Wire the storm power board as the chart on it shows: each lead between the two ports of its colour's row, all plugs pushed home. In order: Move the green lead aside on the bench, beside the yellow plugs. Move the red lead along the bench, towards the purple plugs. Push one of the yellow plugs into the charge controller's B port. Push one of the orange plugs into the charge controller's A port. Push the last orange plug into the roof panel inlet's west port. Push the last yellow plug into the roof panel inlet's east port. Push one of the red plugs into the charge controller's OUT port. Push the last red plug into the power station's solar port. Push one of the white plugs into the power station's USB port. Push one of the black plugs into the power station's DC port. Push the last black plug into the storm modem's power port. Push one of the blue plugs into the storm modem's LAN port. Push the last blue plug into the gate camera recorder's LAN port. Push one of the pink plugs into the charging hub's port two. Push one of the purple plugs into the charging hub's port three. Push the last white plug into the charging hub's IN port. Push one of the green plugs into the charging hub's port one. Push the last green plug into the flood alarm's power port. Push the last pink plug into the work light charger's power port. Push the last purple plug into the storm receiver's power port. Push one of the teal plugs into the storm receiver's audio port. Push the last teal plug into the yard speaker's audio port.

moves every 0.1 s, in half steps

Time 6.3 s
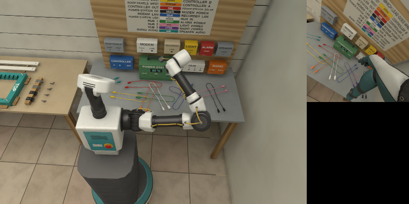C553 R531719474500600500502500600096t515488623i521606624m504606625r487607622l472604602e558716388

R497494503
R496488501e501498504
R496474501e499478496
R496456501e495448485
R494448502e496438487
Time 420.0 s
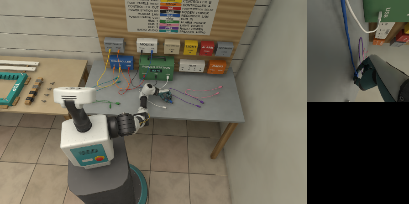C553 R534834507560563450565498576001t514535622i516561624m507543569r490540561l479540555e480791434

Rt502510497i502488496m500500497r500500497l500500498
Rt502511496i502487496m500500497l500500498
Rm500500497r500501497l500501498
R498496496
R498488496m500501498l500501499
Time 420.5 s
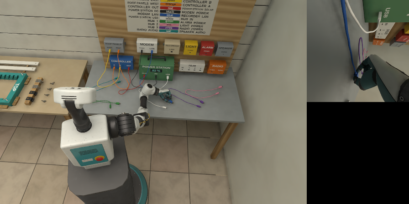C553 R534834507560563450565498576001t515536622i516561624m507543565r490541557l479540552e480791434

R500478494
R504470492t501507499i501492498m500501498r499501499l500501499
R510468488t501503500i501497499
R515464484r500502499
R514466486
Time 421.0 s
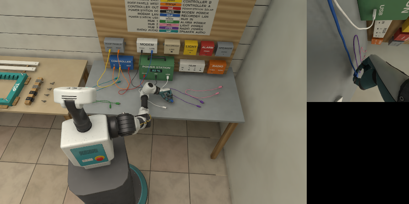C553 R536828505560563450565498576003t515534624i516561624m507545563r490542556l478541551e483792431

Rt500505499i500495499m500500501r500501500
hold
hold
hold
R492470498500494500500
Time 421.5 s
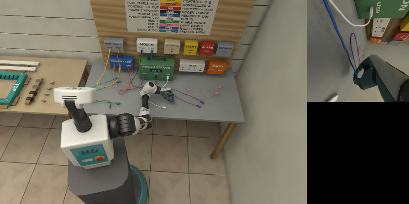C553 R537826504560563450565498576003t514534624i516561625m507545563r490543556l478541551e484792430

R484446500500484500500
R470430499498472502500
R456432497496462504500t501506498i501493498
R446430498496452506500i501494499
R440432500494446506500t501507498i501493498
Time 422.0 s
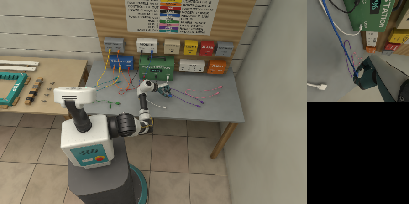C553 R529812505569564466544501590003t515535623i516561625m507545563r490543556l478541551e487796422

R438438502494442506500t501509497i502491497
R438444504496442506500t501510497i502489496m500500499
R438452504496442506500t501512496i502488496
R440454504496442506500t502514495i502486495
R444462504496448504500
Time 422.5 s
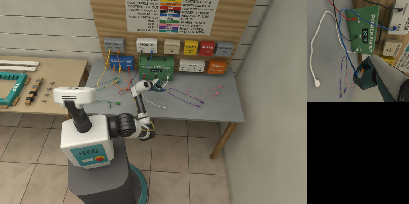C553 R515799507575567500495506600002t514535623i516560625m507545562r490543556l478541551e490799414

R448466504496454502500
R456472503498462502500
R464476503500468502500
R478484501500480500500
Rt501509497i501491497m500501500r500501499
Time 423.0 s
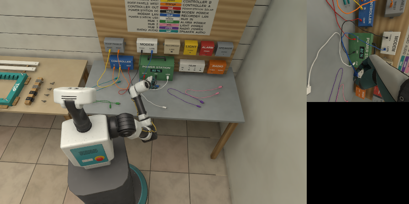C553 R505793509570567522464507593002t515536623i516560625m507545562r490543556l478541551e493799412

Rt500504499i500495499
hold
Rm500500501r500500501
Rt501506499i501493498
hold
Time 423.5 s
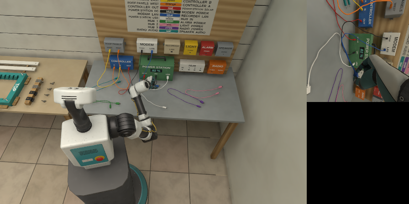C553 R505793509570567522464507593003t514535624i516561625m507545563r490543556l478541551e493799412

B500496500
B501488500
B501478500
B502469500
B502461500
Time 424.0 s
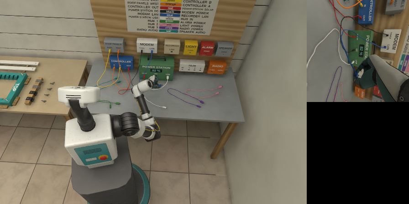C553 R512792511571567522464507593003t514535624i516561625m507545563r490543557l478541551e501798414

B502454499
B502450499
B503447499
B503445500
B503444500
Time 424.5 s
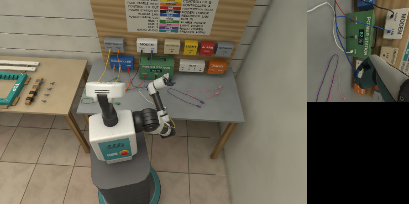C553 R537793518570567522464507593003t514535624i516561625m507545563r490543557l478541551e525799421

B503447500
B503450499
R494496498500500500500 B502456499
B502462499
B502470500
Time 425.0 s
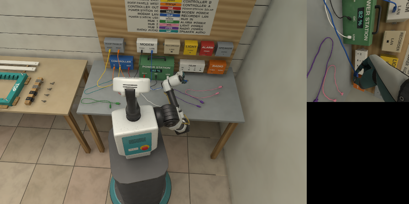C553 R561793524570568522464507593003t514535624i516561625m507545563r490543557l478541551e548799427

B501478500
B500487500
hold
hold
hold
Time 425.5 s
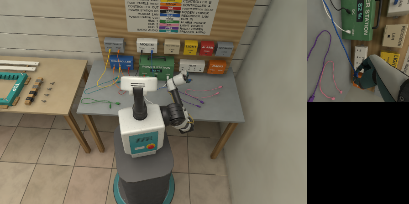C553 R567793525570568522464507593003t514535624i516561625m507545563r490543557l478541551e554799429

hold
hold
hold
Rt499506498l500500501
hold
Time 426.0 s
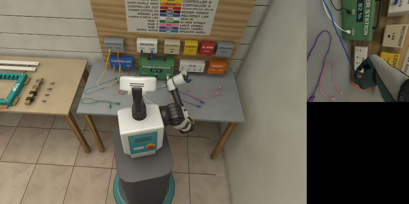C553 R567793525570568522464507593003t514535624i516561625m507545563r490543557l478541551e555799428

hold
hold
hold
hold
hold
R484486513500486500500
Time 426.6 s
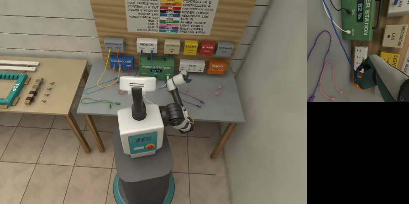C553 R567793525570568522464507593003t513535624i516561625m507545563r490543557l478541552e554799428

R471472527500470500500t502506498
R455458540502456502500
R448454546502448502500t502508498i502491498
R442450550502440504500t501509498i502489497r500500499l501500499
R438444550504436504500t501511497i502488496
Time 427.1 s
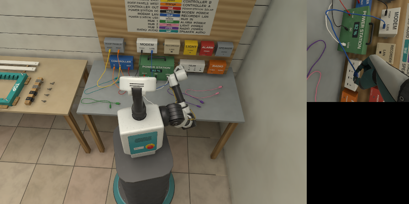C553 R556784536557568546433506574003t514535624i516560625m507545563r490543557l478541552e558794435

R438444548504434504500t502513496i502487495
R438444546506434504500t502515495i502486495
R442444544506434506500t502516494i502485494
R446446544506436506500m500500499
R458452556508446506500
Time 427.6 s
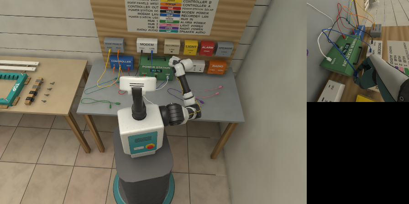C553 R542773548526567570406502533002t514535624i516560625m507545563r490543556l479541551e565783447

R468460569508458508500
R480474571504474506500
R488484560502486504500
R493494534
R496496512
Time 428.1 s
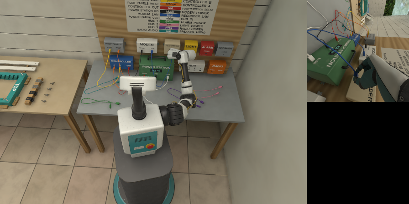C553 R535766565503564576400497506002t514535624i516560625m507545562r490543556l479541551e557775461

Rt502510497i501490497l500501500
Rt502505498i501494498
Rm500500501
Rl500500501
Rt501507498
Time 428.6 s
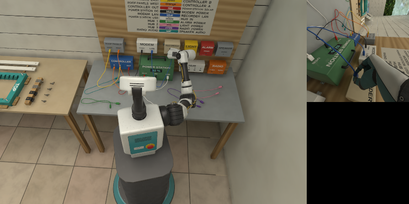C553 R535766565503564577400497507003t514534623i516560625m507545563r490543556l478542551e557775461

hold
hold
hold
hold
hold
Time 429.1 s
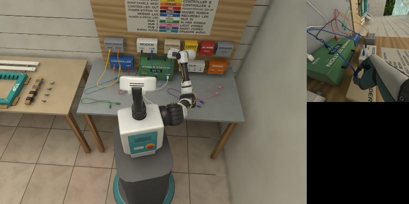C553 R535766565503564577400497507003t514534623i516560625m507545563r490543556l478542551e557775461

hold
hold
R500494502498500496500
R502494508496498494500
R500494510496498494500
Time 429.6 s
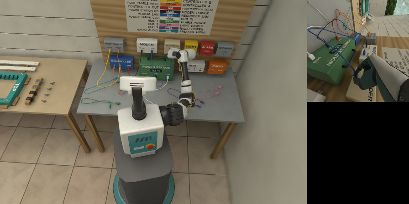C553 R536766566504565576400499506003t514534623i516560625m507545563r490543556l478542551e556773463

R498496510
R498494506
hold
R498496498
R498496498
hold
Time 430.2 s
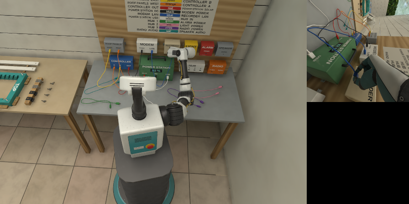C553 R536766568505566575400501506003t514534623i516560625m507545563r490543556l478542551e554772464

hold
hold
R496496496500504506500
R496496494500510512500
R498496498502508510500
R498496502
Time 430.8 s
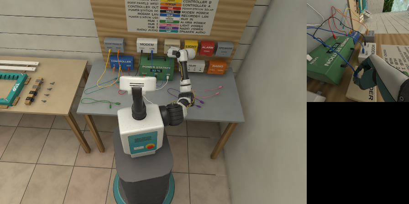C553 R536766567504566575401495510003t514534623i516560625m507545563r490543556l478542551e555773463

R498496506
R498496506
R500496508500498500500
R500494508500496500500
R500496506498496500500
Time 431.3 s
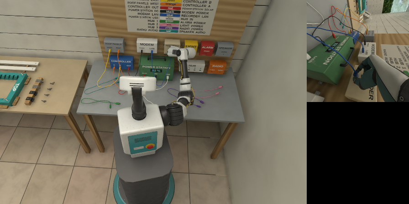C553 R536766570503566575401495509003t515535623i516560625m507545563r490543556l478542551e554772465

R500496508500496500500t501508498i501492497
Rt500509498i501490497
R500498504t500511497i501488496
Rt500513496i502487496
Rt499514495i502485495l500500499
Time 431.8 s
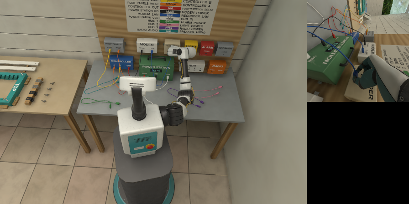C553 R536766571502566575400494507002t516535624i516560625m507545563r490543556l478542551e554770466

Ri503484494
Rt499514495
Rm500500499
R500498502t500523490i504476489m499500500l501500501
R500498506498498500500t501528487i505471486
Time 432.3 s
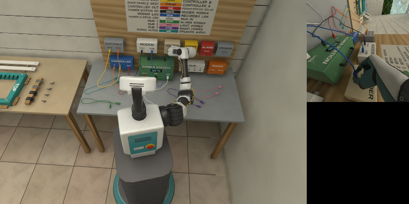C553 R536766571502566575400494507001t516536623i516560625m506545563r490543556l478542551e554770466

R500500508
R500498512
R501500516
R501498518502498498500
R503500522
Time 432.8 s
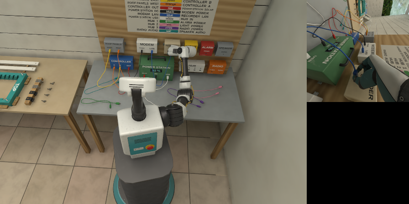C553 R536766571500567574400495505001t518537623i516560625m506545563r490543556l478542551e553769467

R503500526t501527488l500500499
R501502526500500500500
hold
hold
hold
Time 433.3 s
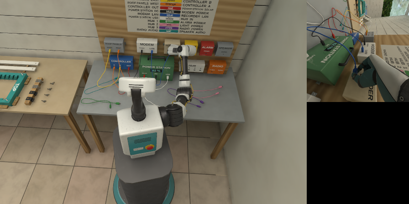C553 R535765573499567574400494504000t525542621i515563625m506545563r490543556l478542550e551767469

hold
hold
R502504506502506500500
R502504498502510500500
R502504498
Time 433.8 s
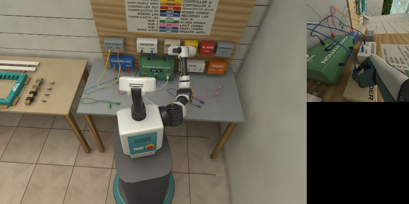C553 R535766572502566575400494507000t524542622i515563626m506545563r490543556l478542550e552768468

hold
hold
hold
hold
Rt496522489
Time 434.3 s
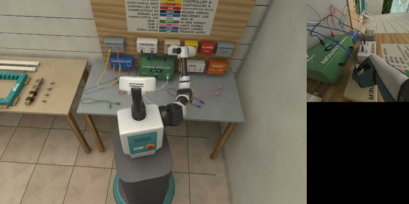C553 R535766572502566575400494508000t524542622i515563626m506545563r490543556l478542550e552769467

hold
Rt497521490i506469486
R502500496t496516493i505474489
R502500490t495513494i504477491
R501502484t495512495i503479492
R497498480t496511496i503482494
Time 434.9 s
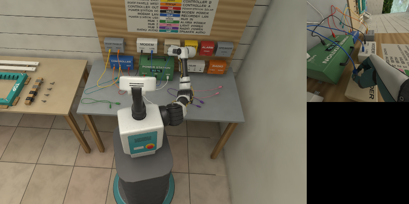C553 R536767571503567575401494508000t522539622i515562625m506545563r490543556l478542550e553770466

R493496476502502500500t497508497i502487496m500500499
R493494476502504500500t498502499i501494498
R495496482t498503499i501495499m501500500l500500501
R498496490t498504499m500500501
Rr500499501l501499501
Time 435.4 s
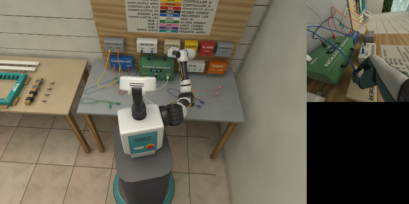C553 R535766567504566575401494510002t520536623i515562626m507545563r490543556l478542551e555773463

hold
Rm500499502l501499501
hold
hold
Rr500500501
